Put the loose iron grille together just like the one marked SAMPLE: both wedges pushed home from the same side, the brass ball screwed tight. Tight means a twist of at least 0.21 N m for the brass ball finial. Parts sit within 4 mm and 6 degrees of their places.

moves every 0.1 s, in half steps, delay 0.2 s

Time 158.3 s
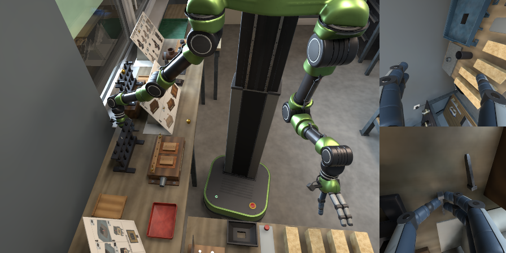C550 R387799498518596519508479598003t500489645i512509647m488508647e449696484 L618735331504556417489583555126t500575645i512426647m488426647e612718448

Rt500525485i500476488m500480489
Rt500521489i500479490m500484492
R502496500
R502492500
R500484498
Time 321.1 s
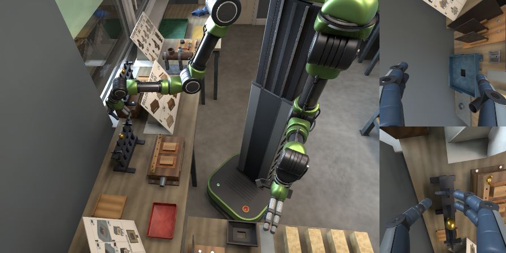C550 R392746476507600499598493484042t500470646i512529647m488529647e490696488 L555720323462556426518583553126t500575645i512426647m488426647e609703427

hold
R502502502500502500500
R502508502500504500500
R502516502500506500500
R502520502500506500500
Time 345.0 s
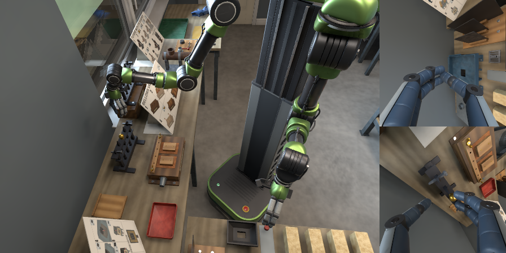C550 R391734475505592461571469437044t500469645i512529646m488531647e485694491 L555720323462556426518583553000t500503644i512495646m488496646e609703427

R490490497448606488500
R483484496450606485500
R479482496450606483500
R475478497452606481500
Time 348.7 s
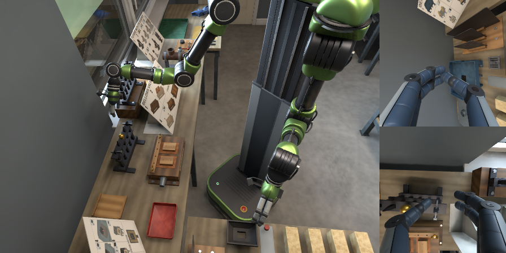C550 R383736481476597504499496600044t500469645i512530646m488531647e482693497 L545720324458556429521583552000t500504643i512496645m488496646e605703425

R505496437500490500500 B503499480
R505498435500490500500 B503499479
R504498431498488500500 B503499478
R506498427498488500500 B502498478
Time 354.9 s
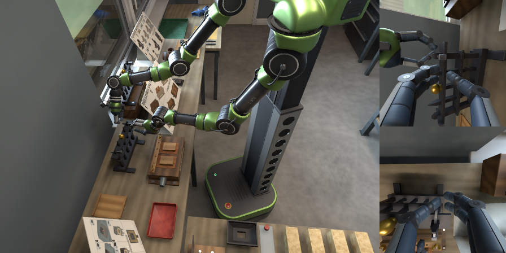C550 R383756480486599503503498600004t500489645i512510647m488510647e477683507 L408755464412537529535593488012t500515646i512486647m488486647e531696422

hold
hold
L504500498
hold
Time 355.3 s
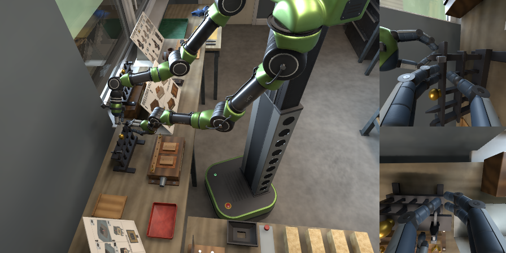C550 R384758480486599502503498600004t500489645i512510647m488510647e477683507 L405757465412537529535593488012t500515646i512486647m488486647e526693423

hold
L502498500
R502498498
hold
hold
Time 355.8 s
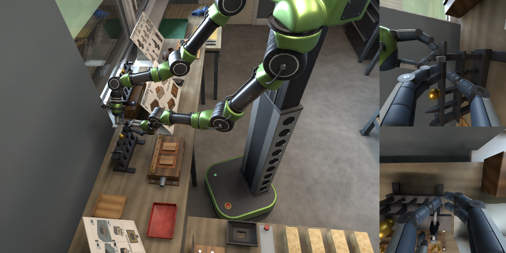C550 R384758480486599502503498600004t500489645i512510647m488510647e477683507 L405757465412538529536593488012t500515646i512486647m488486647e526693423

hold
hold
L504496498
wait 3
R506498499 L498496500500500502500
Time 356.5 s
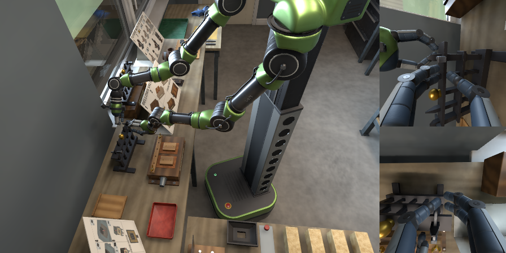C550 R384758480486599502503498600004t500489645i512510647m488510647e477683507 L405757465412537529535593488012t500515646i512486647m488486647e526693423

R510498499 L494496501502500504500
R512498499 L492496501503500506500
R512496499 L492496501503500506500
R512498499 L490494501501500506500
R512498497 L490496501501500506500
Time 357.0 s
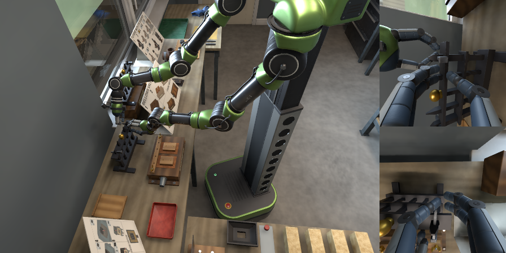C550 R385758480486599502503498600004t500489645i512510647m488510647e478684507 L403757466411535530533594489012t500515646i512486647m488486647e525693424

R510498497 L492496501
L496498500
R508498497t500500501 L496496500
L494496501
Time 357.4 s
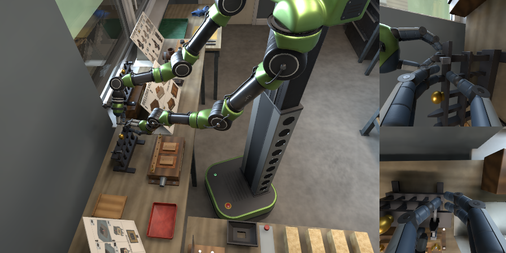C550 R386758480486599502503498600004t500489645i512510647m488510647e479685507 L402756466410533530531594489012t500515646i512486647m488486647e523692424

R510498497 L492496501
L492496501
R512500499 L490496501
L488494501
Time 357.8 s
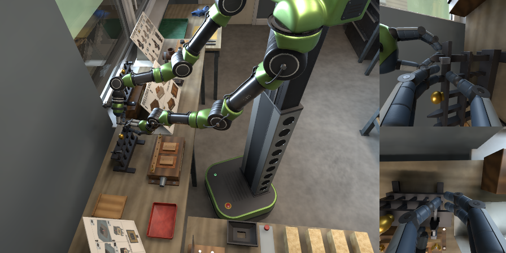C550 R386757480485599503503498600004t500489646i512510647m488510647e479685507 L401757466410533530531594489011t500514645i512486647m488486647e523692424

L486494502
R514502496 Lt500502501
L486494502
Rt500500499 Lt500503502
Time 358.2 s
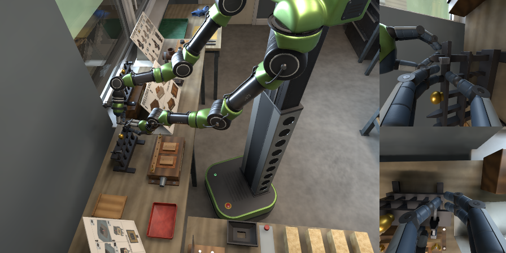C550 R386757480485599503504498600004t500489646i512510647m488510647e480686507 L401757466411534530532594489011t500514644i512486647m488486647e522691424

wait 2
Rt500499500 L486492502t500504503
R514506496 L484492502
R516506496t500498501 Lt500505503
L482492502
R518508496
L480492502t500506503
Rt500497501
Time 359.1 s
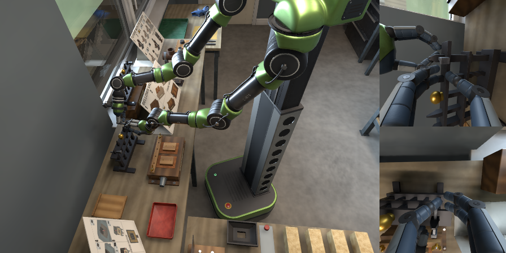C550 R386757480484599503504498600003t500490645i512510647m488510647e480686507 L401757466411534530532594489011t500514645i512486647m488486647e522691425

R520510496 L478490502
hold
R519512494 L476490505t500507504
Rt500496501
hold
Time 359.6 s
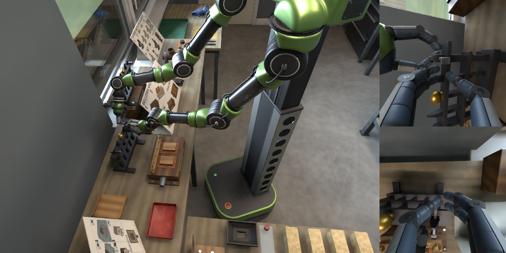C550 R386757480484599503504498600003t500490645i512510647m488510647e480686507 L401757466411535530533594489011t500514645i512486647m488486647e521691425

hold
R521510494
Rt500495502
R521510492t500494502 Lt500507504
Lt500508504
R521512490 Lt500508503
Rt500493502
L478494504503500506500
hold
Rt500492502
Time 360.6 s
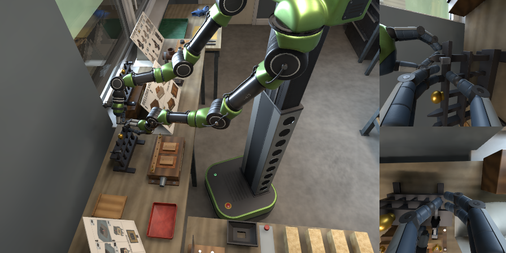C550 R386757480484599503504498600002t500491645i512510647m488510647e480686507 L401756466411535529533594489012t500515645i512486647m488486647e521691425

Rt500491503
hold
Rt500490503
hold
Rt500490503 Lt500508504
R523512491t500489503
L476492505
R525512491t500489503 L474492505
R525512491t500489503
R527512491t500489503 L472490505
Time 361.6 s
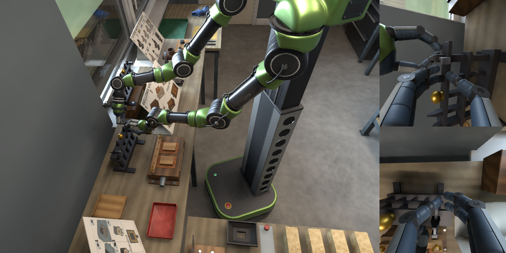C550 R386757480483599503504498600003t500490645i512510647m488510647e480686507 L401756466411535529533594489012t500515645i512486647m488486647e521691425

R527512491t500489503 Lt500509504
R529512491 L470490505
Rt500489503 L468490505
R531514491
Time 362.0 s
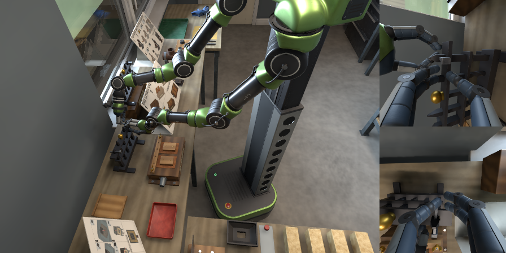C550 R386757480483598503505498600004t500489645i512510647m488510647e481686507 L401756466411536529534593489012t500515645i512486647m488486647e521691425

R531514491 L467488508
L465488508
R533518492
L472494505t500504502
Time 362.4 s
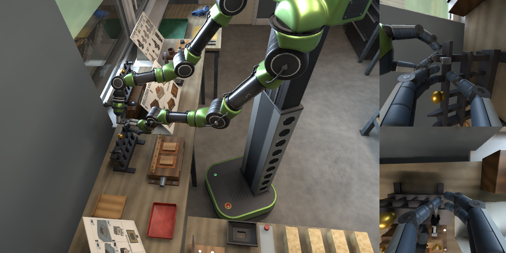C550 R386755479482598503505498600005t500489645i512510647m488510647e481687507 L400756466411536529534593489014t500517646i512486647m488486647e521690425

R520528502 L474494505t500503502
Rt500499500i500499499m500500501 Lt500501501
Rt500509497i500495498m500496499 Lt500500501
Rt500516494i500491497m500492497 Lt500500501
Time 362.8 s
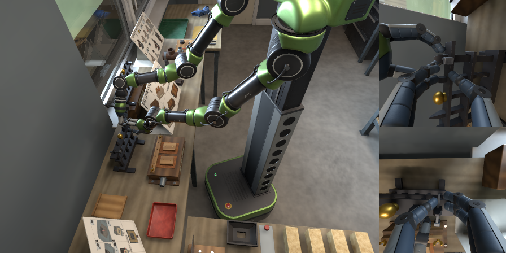C550 R390755478484599502504499600011t500482647i512510647m488509646e483688507 L399755466411535530533594489017t500520647i512486647m488486647e518689426

Rt500521491i500488495m500488495 Lt500499501
Rt500520491 Lt500499500
Rt500517492m500492496 Lt500498500
Rt500513495i500499500m500495498 Lt500498500
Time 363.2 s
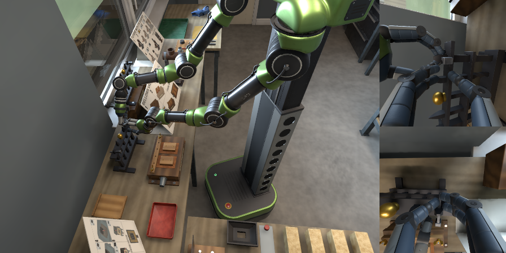C550 R390756477484599502503499600001t500486645i512501643m488505645e483688507 L399756466411535530533594489016t500519647i512486647m488486647e518689426

Rt500510497m500496499 Lt500498500
R507516509t500503499i500499500m500498500 L480490504t500497500
R507514509502500498500t500499500i500501500m500501500 L482490504
R507512507t500498500i500503500m500502500 L488490503t500496500
R506508503t500497500i500505500m500504500 L494490503
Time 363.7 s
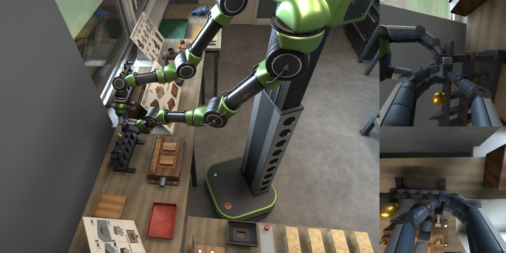C550 R390756478485599502503499600001t500485645i512501643m488505645e483688507 L399756467411535530533594489015t500518646i512486647m488486647e518689426

R504502502t500496500i500505500m500506500 L502490500t500495500
R504498500t500490501i500515502m500516502 L510488497
R504488498t500488501i500515503m500518502 L523486487t500494499
R504478498t500488501i500514503m500512502 L538484478t500493498
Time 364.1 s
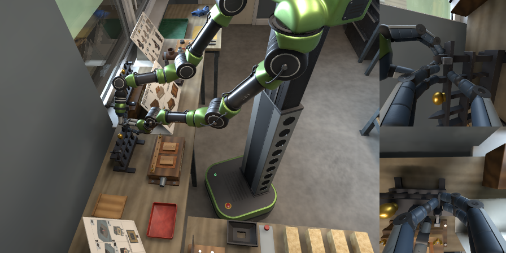C550 R390756478485599502503499600006t500483644i512505643m488508644e483688507 L399756467411534530532594489015t500518647i512486647m488486647e520690425

R506466495t500493501 L551480468500500502500t500491497
R508460495t500502501m500500501 L560478461500502500500t500493497
R511462493502504500500t500506500 L565480453497506494500t500501500
R517470492504506500500i500501500m500499500 L566478444495512490500
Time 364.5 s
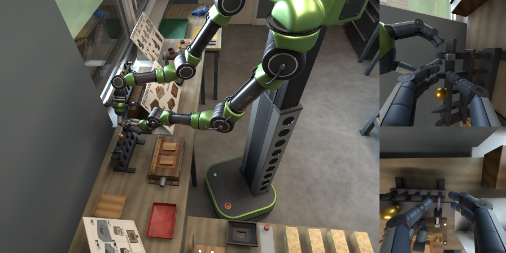C550 R390753478486599502503498600034t500471645i512520646m488523646e484689507 L404753464410533530531594490010t500513646i512486647m488486647e528695422

R527482489508514499500 L567478436494516485500t500504501
R539492486512518499500i500501500 L569478436492518483500
R545498485514522498500 L558480445494516485500
R549502485514522498500 L544484461495514489500
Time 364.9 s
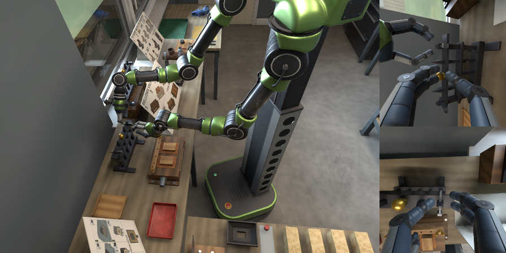C550 R392748477486599505507496600029t500476646i512521646m488522647e487690506 L415750454414539534536592485011t500514646i512486647m488486647e540700416

R541508487512518499500 L526490477
R529514491508512499500
R516522496 L504500498500500498500
R508526497 L500500500
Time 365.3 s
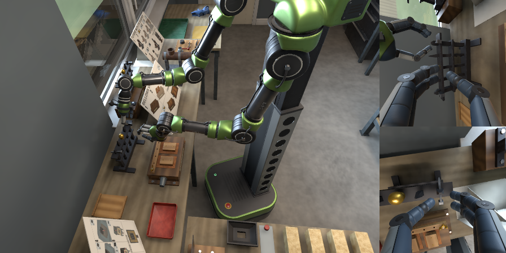C550 R400748474488598514519488597029t500476645i512522646m488522647e494694504 L424747447421546540541589479012t500515646i512486647m488486647e546702413

R506530499
R506528499
R506522499500500500500
R504514500
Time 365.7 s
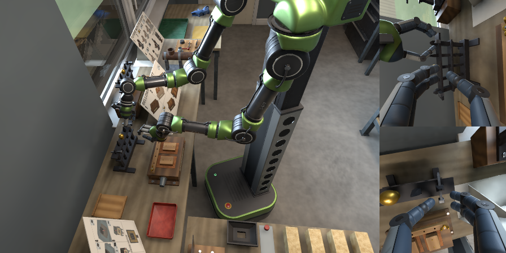C550 R402753474489598516522486597029t500476645i512522646m488522647e496695504 L424747447421547540542588479012t500515646i512486647m488486647e546702412

hold
R502506500
hold
hold
